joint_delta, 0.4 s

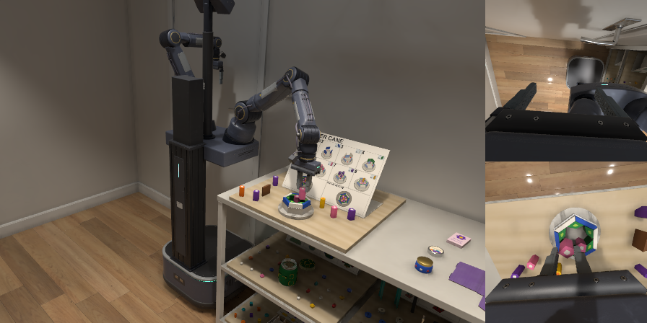R joints 94 35 -31 76 31 58 49, -125 -680 137, 0 0 -100, 0 100 0, 29. L joints 19 -19 21 112 -14 86 2, 269 266 400, 0 0 -100, 0 -100 0, 110. Torso joints 581. Base. Camera -1333 -1413 776, 70 62 -36, 67 -74 4

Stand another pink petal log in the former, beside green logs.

R499531507511515460504496 B500500500
